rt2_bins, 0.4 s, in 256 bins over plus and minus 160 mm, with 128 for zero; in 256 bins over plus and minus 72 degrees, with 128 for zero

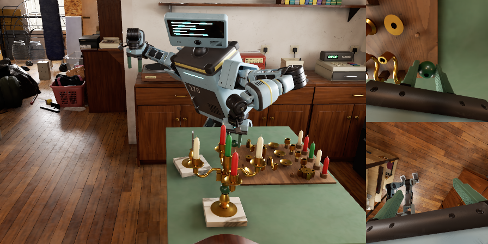R 319 -388 234, 0 0 -100, 0 -100 0, 110. L 334 483 51, -16 -12 -98, 59 -81 0, 34. Base. Camera 1362 1376 702, -58 -72 -38, -78 63 1

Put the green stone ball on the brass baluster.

0 128 128 128 128 128 128 0 154 127 151 128 128 139 254 128 128 128
